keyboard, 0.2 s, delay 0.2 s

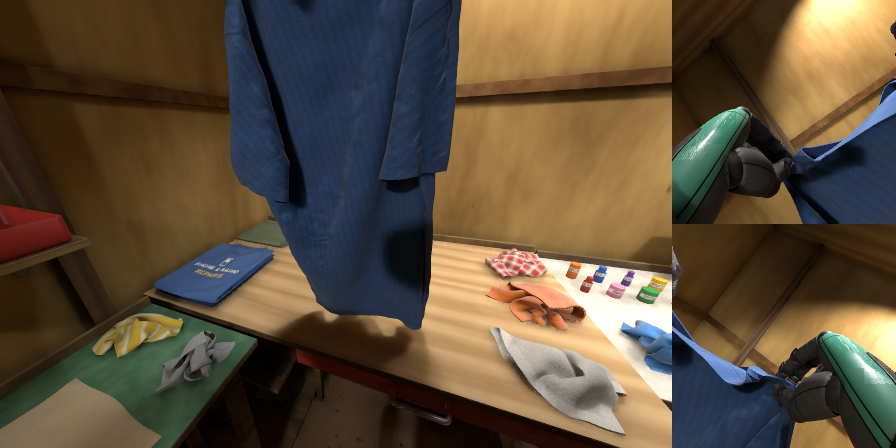R 90 -209 341, -14 62 77, -11 -78 61, 0, tips 17 46 121, 20 61 126, 3 60 125, -13 55 121, -28 56 109. L -113 -205 383, 34 63 70, -28 78 -56, 0, tips 15 -49 120, 17 -56 125, 3 -57 126, -13 -49 121, -28 -51 109. Base. Head 11 14. Camera 1314, -1 38 92, 100 3 0

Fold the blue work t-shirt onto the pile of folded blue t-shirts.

L> d1 f2 w5 B -30 -2 1.2
